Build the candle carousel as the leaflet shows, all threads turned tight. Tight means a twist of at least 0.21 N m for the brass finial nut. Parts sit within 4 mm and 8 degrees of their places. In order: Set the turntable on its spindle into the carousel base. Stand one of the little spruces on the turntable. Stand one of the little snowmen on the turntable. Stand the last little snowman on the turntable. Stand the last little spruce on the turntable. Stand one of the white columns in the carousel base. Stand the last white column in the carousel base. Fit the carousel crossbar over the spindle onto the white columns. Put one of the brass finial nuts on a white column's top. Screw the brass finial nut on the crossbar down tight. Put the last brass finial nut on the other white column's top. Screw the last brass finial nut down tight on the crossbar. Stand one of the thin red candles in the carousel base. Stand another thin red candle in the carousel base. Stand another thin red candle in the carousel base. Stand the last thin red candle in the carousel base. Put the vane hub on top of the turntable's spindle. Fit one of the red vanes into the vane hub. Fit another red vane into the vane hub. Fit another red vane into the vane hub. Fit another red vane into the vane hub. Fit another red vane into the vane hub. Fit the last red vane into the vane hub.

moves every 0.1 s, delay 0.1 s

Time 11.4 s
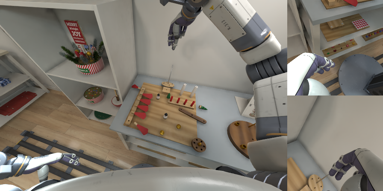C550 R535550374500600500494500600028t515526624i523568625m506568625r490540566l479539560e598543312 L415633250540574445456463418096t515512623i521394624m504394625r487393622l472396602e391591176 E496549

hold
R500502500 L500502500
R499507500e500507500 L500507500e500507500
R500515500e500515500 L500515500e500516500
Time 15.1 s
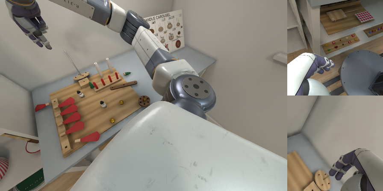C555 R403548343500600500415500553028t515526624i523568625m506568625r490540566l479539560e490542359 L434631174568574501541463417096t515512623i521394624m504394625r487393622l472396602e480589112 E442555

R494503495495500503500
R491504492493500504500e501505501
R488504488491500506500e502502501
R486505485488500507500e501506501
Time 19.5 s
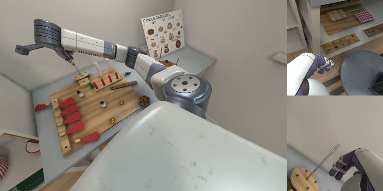C555 R400583365496599517444484581028t515525624i523568625m506569625r490540566l479539560e490572357 L434631174568574501541463417096t515512623i521394624m504394625r487393622l472396602e480589112 E442555

R515514502493510495500e503498502
R511510501495507496500e502499501
R506505500497504498500e501498501
R503502499499502499500
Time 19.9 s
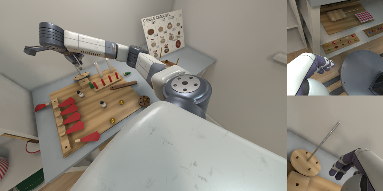C555 R407589365505600506456497590028t515525624i523568625m506569625r490540566l479539560e491571358 L434632174568574501541463417096t515512623i521394624m504394625r487393622l472396602e480589112 E442555

hold
hold
hold
R493500510
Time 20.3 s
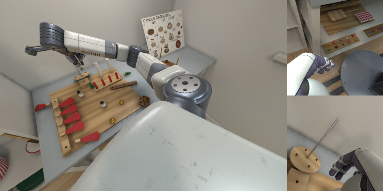C555 R408590365506600505457499590028t515525624i523568625m506569625r490540566l479539560e491571358 L434631174568574501541463417096t515512623i521394624m504394625r487393622l472396602e480589112 E442555

R485500521500499500500
R475500534
R468500543
R465500547
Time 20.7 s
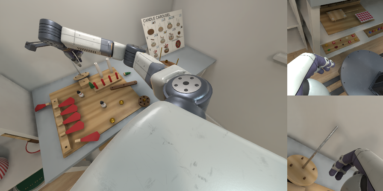C555 R398590377507600504457499590028t515525624i523568625m506569625r490540566l479539560e485568355 L434631174568574501541463417096t515512623i521394624m504394625r487393622l472396602e480589111 E442555

R467500545501500500500
R474500536
R483500524
R491500513
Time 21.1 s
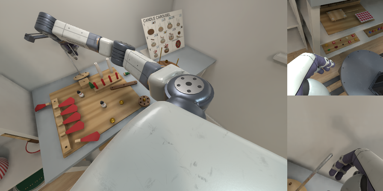C555 R388590391508600504457499590028t515525624i523568625m506569625r490540566l479539560e476563351 L434631174568574501541463417096t515512623i521394624m504394625r487393622l472396602e480589112 E442555

hold
hold
hold
R494504496
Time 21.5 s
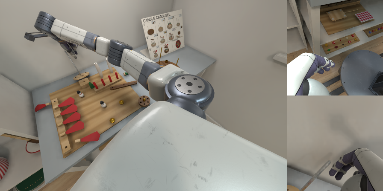C555 R387590393507600505457499590028t515525624i523568625m506569625r490540566l479539560e473561349 L434631174568574501541463417096t515512623i521394624m504394625r487393622l472396602e480589112 E442555

R488507493
R485510491
R485510492501501500500
R488509494
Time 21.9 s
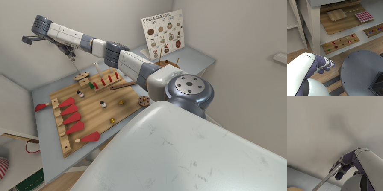C555 R382593391507600505457498590028t515525624i523568625m506569625r490540566l479539560e470561346 L434632174568574501541463417096t515512623i521394624m504394625r487393622l472396602e480589112 E442555

R490507495
R495504497
hold
hold
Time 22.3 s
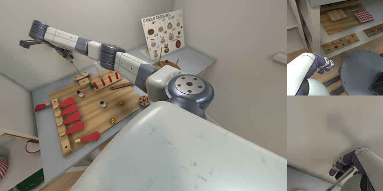C555 R379595389507600506457498590028t515525624i523568625m506569625r490540566l479539560e466561343 L434631174568574501541463417096t515512623i521394624m504394625r487393622l472396602e480589112 E442555

Rt500506500i500495500m500495500
hold
Ri500495500m500495500
Rt500505500i500495500m500495500
Rt500505500i500495500m500495500
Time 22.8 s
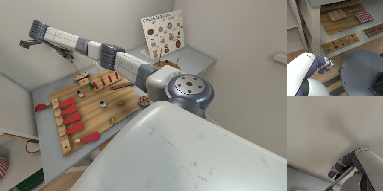C555 R379595389507600506457498590018t515531625i523563625m506563625r490540566l479539560e466562343 L434631174568574501541463417096t515512623i521394624m504394625r487393622l472396602e480589112 E442555

Rt500505500i500495500m500495500
Rt500499500i500495500m500495500
Ri500495500m500495500
Ri500494500m500495500
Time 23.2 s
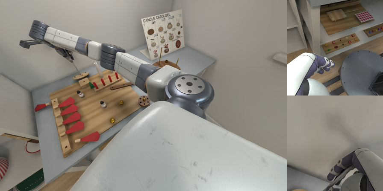C555 R379595389507600506457498590009t515533625i524557626m506557625r490540566l479539560e466562343 L434631174568574501541463417096t515512623i521394624m504394625r487393622l472396602e480589112 E442555

Ri500494500m500495500
Rt500504499i500499499m500500499
Rt500505499i500500499m500501499r500500499l500500499
Rt500506499i500500499m500500499r500500498l500500498
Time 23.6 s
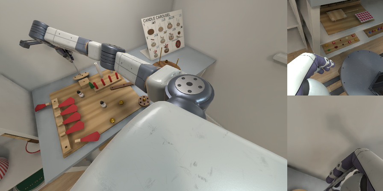C555 R379595389507600506457498590004t515533624i523552625m506553625r490540566l479539560e466562343 L434631174568574501541463417096t515512623i521394624m504394625r487393622l472396602e480589112 E442555

Rm500499500r500500497
Rl501501498
hold
Rr500501499
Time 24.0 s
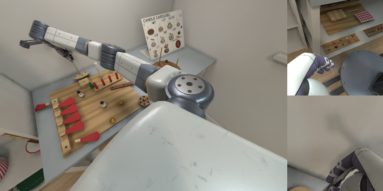C555 R379595389507600506457498590001t515536624i524552625m506553625r490540563l479540557e466562343 L434631174568574501541463417096t515512623i521394624m504394625r487393622l472396602e480589112 E442555

hold
R501500498502500502500
R505499492508499506500e520513517
R510499487512499508500
R513500482513499509500
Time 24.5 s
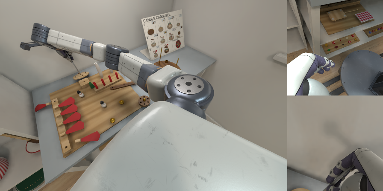C555 R380595387502599513457489590001t515537624i524552625m506553625r490541562l479540557e470564346 L434632174568573501541463417096t515512623i521394624m504394625r487393622l472396602e480589112 E442555

R513501480513500510500
R513503479514500510500
R513504480514499509500
R512505482513499508500
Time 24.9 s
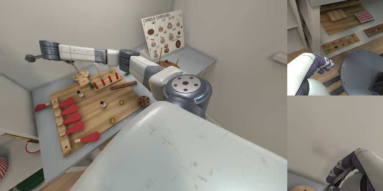C555 R385595380488594532460466585001t515537624i524552625m506553625r490541562l479540557e482572352 L434632174568574501541463417096t515512623i521394624m504394625r487393622l472396602e480589112 E442555

R509504487509500506500
R504503493505500503500
R500498498
R499492500500500500500
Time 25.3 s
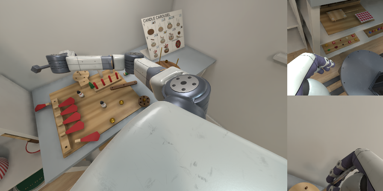C555 R387596375481588542462453580001t515537624i524552625m506553625r490541562l479540557e487577354 L434632174568574501541463417096t515512623i521394624m504394625r487393622l472396602e480589112 E442555

R500488500
R500488500
R500491500
R500495500
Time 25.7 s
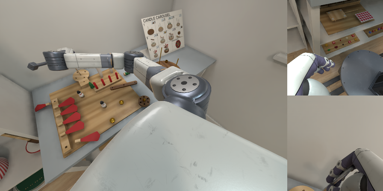C555 R387591375481589542462454580001t515537624i524552625m506553625r490541562l479540557e487576354 L434631174568574501541463417096t515512623i521394624m504394625r487393622l472396602e480589112 E442555

hold
hold
hold
R500489500e499492502
R500479500e498487503
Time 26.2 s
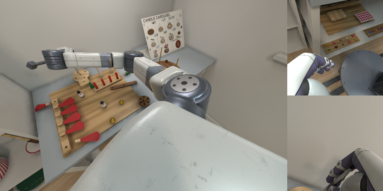C555 R387591375481589542462454580001t515537624i524552625m506553625r490541562l479540557e486575354 L434631174568574501541463417096t515512623i521394624m504394625r487393622l472396602e480589111 E442555

R500474500
R500479499
R500487500
hold
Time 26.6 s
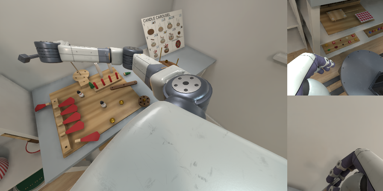C555 R387582375481589542462454580001t515537624i524552625m506553625r490541562l479540557e485570355 L434631174568574501541463417096t515512623i521394624m504394625r487393622l472396602e480589112 E442555

R500499500
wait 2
R500499500 L500499500
R500496500e500495500 L500496500e500496500
R500491500e501490500 L500491500e500490500
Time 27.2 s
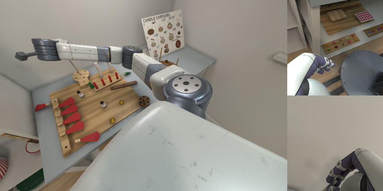C555 R387581375481589542462454580001t515537624i524552625m506553625r490541562l479540557e485570355 L434631174568574501541463417096t515512623i521394624m504394625r487393622l472396602e480589112 E442555

R500485500e501485500 L500486500e500485500
R500481500e500482500 L500481500e500481500
R500477500e500478500 L500477500e500479500
R500474500e500476500 L500473500e500477500
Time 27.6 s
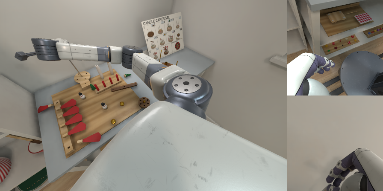C555 R387580375481589542462454580000t515537624i524552625m506553625r490541562l479540557e485570355 L434631174568574501541463417096t515512623i521394624m504394625r487393622l472396602e480589112 E442555

R500473500t500503501i500498501m500498501r500499504l500499503e500475500 L500473500e500476499
R500476500e500477500 L500476500e500477499
R500478500t500504500e500479500 L500478500e500478500
R500479500t500502499m500499499e501479500 L500479500e500478500
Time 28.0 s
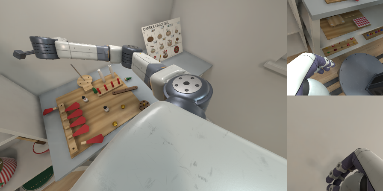C555 R387579375481589542462454580000t515539625i524551626m506552626r490540565l479539559e485569355 L434630174568574501541463417096t515512623i521394624m504394625r487393622l472396602e480588111 E442555

R500501500t500503499i499498499m500498499r500500499l500500499e501498500 L500501500e500497501
Rt500503499r500501498l500500498e500510500 Le500510500
Rr500500497
Rr500501498l500501498
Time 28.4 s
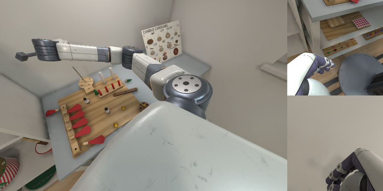C555 R387581375481589542462454580000t515540624i523550625m506550625r490540565l479539559e485570355 L434631174568573501541463417096t515512623i521394624m504394625r487393622l472396602e480589112 E442555

Rr500500498
hold
R502495502r500500499
R505487504
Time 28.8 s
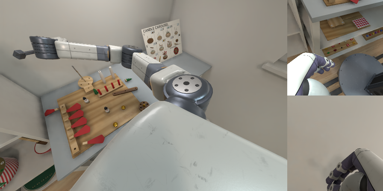C555 R387579375481589542462454580000t515541624i523550625m506550625r490541563l478540557e485569355 L434630174568574501541463417096t515512623i521394624m504394625r487393622l472396602e480589111 E442555

R516482510500502500500
R528482516500503500500
R537486521500504500500
R541489522500505500500e531494514
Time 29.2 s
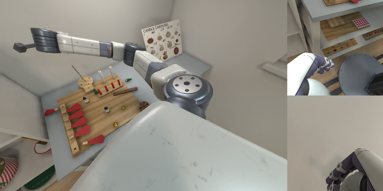C555 R394573379482589543464454581000t515541624i523550625m506550625r490541562l478540557e489567358 L434630174568573501541463417096t515512623i521394624m504394625r487393622l472396602e480589112 E442555

R542491521500506500500e532493513
R543492519500507500500
R543493517499507500500
R545493517499508499500
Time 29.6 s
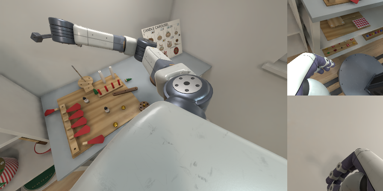C555 R411569388485588544471453583000t515541624i523550625m506550625r490541562l478540557e503565363 L434630174568574501541463417096t515512623i521394624m504394625r487393622l472396602e480589111 E442555

R545494515500509499500
R545495514500509499500
R545495513500509500500
R546495512499509500500e534492503
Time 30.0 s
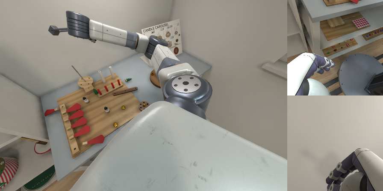C555 R432566395491589545482454587000t515541624i523550625m506550625r490541562l478540557e520564366 L434630174568574501541463417096t515512623i521394624m504394625r487393622l472396602e480588111 E442555

R546495510499509499500
R546495509500510499500
R546497508500510499500
R546497507500510500500
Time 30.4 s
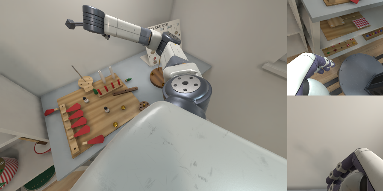C555 R449564399497589546492454589000t515541624i523550625m506550625r490541562l478540557e530561366 L434629174568574501541463417096t515512623i521394624m504394625r487393622l472396602e480588111 E442555

R548497506499510500500
R547498504499510500500
R547498503500510499500
R547498502500510499500
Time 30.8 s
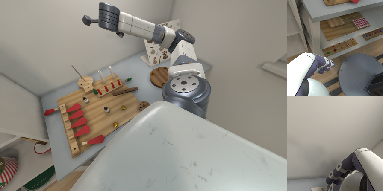C555 R471563401504589545506455589000t515541624i523550625m506550625r490541562l478540557e548557364 L434629174568574501541463417096t515512623i521394624m504394625r487393622l472396602e480588111 E442555

R548499501499510500500
R548500500499510500500
R548500498500509500500
R547500497500509499500
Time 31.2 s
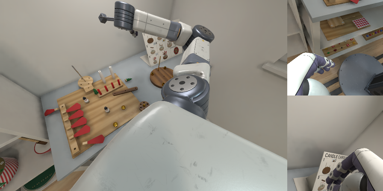C555 R491563402510589544519455587000t515541624i523550625m506550625r490541562l478540557e565550357 L434629174568574501541463417096t515512623i521394624m504394625r487393622l472396602e480588111 E442555

R548501495499509499500
R547502494499508500500
R547504493500507500500e538481468
R547505492500507500500
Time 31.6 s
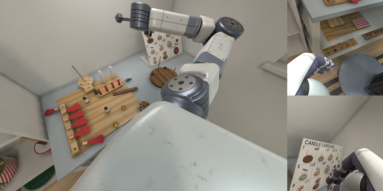C555 R509563400515589542527455585000t515541624i523550625m506550625r490541562l478540557e577543349 L434629174568574501541463417096t515512623i521394624m504394625r487393622l472396602e480588111 E442555

R546507490499507500500
R546509489499506500500
R541513488500505500500
R535518488500504500500
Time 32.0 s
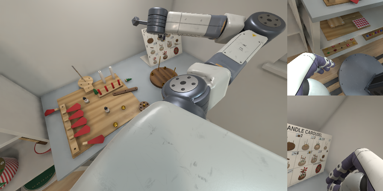C555 R528566396519590540535456582000t515541624i523550625m506550625r490541562l478540557e591536334 L434630174568574501541463417096t515512623i521394624m504394625r487393622l472396602e480589111 E442555

R523525492
R511532496500502500500
R503537499
R500539501
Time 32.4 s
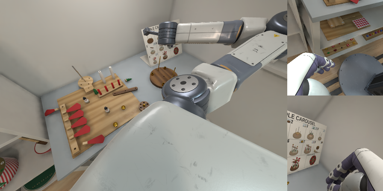C555 R539576393521590539539456581000t515541624i523550625m506550625r490541562l478540557e596533324 L434630174568574501541463417096t515512623i521394624m504394625r487393622l472396602e480589112 E442555

R500539501
R500539500
R500534500
R499529500
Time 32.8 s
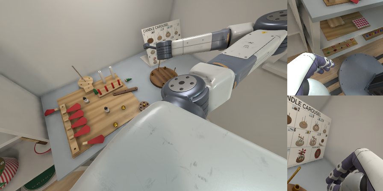C555 R539592393521590539539455580000t515541624i523550625m506550625r490541562l478540557e594533329 L434630174568574501541463417096t515512623i521394624m504394625r487393622l472396602e480588111 E442555

R499519499
R500508499
hold
hold
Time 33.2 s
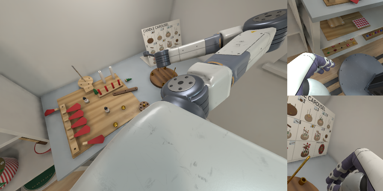C555 R539601392521590539539456580000t515541624i523550625m506550625r490541562l478540557e592534332 L434630174568574501541463417096t515512623i521394624m504394625r487393622l472396602e480588111 E442555

hold
R488500499500499500500i500499500
R474499497500497500500t500497500i501505500m500505500r500500501l501499501
R456499495499495500500t500489500i501507499m500513500r500500502l500500501
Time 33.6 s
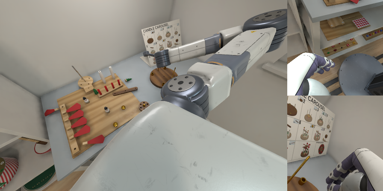C555 R537601392521590539539455581000t515541624i523551626m506550625r490541562l478540557e591535333 L434630174568574501541463417096t515512623i521394624m504394625r487393622l472396602e480589111 E442555

R443497493500494499500t500485501i501515501m500518501l500500502
R435496492500492499500t500487500i500515500m500513500r500500502l500500502
R432495491500490500500t500493500r500500502
R432494491500489500500
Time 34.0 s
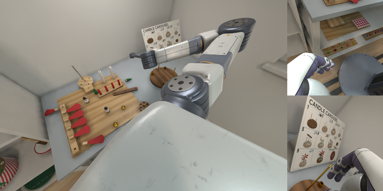C555 R516599389518589541531455584022t515528625i524563626m506567626r490541564l478540559e579544347 L434630174568574501541463417096t515512623i521394624m504394625r487393622l472396602e480588111 E442555

R432493491500487500500
R432493491500486500500
R432493491501486500500
R431492491501485501500e449516517
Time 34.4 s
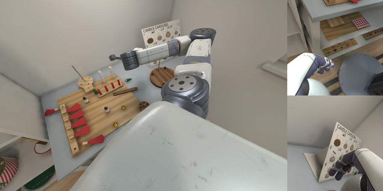C555 R484596385510590543514456589028t515525624i524568625m506568625r490540566l478539559e553558362 L434630174568574501541463417096t515512623i521394624m504394625r487393622l472396602e480588111 E442555

R432492491500485501500e450511513
R433491491500485500500e452508510
R432492491501485500500
R432492492501485501500
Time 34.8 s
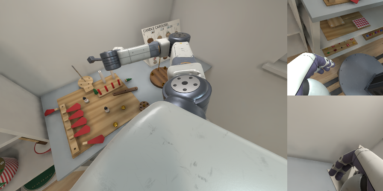C555 R459593382501590545497455589028t515525624i524568625m506568625r490540566l478539559e537561366 L434629174568574501541463417096t515512623i521394624m504394625r487393622l472396602e480588111 E442555

R432494491500485501500
R432493491500486501500e454503498
R433494491500487501500e453500495
R433494492500488501500e452498492
